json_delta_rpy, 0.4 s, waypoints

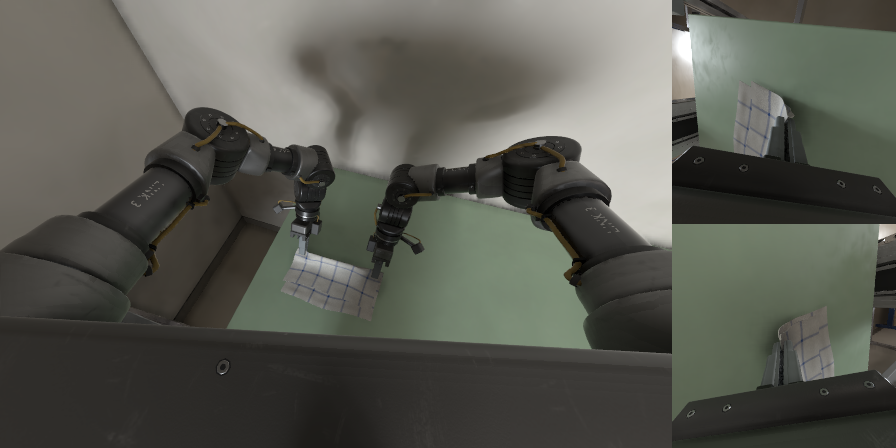R 372 -102 844, -48 14 -87, -84 23 50, 3. L 436 123 844, -47 13 -87, 84 -24 -49, 3. Base. Head 3 58. Camera 119 3 1514, 53 3 -85, 5 -100 0

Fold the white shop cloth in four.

{"right": {"position": {"x": 15.9, "y": -4.9, "z": -17.2}, "rotation": {"roll": 0.0, "pitch": 0.5, "yaw": 0.0}, "grip": 0.00}, "left": {"position": {"x": 16.7, "y": -4.4, "z": -17.9}, "rotation": {"roll": 0.3, "pitch": 0.2, "yaw": 0.0}, "grip": 0.04}, "base": {"forward": 0.1, "left": 0.0, "turn_left": 0.0}, "head": {"pan": -0.2, "tilt": 0.0}}
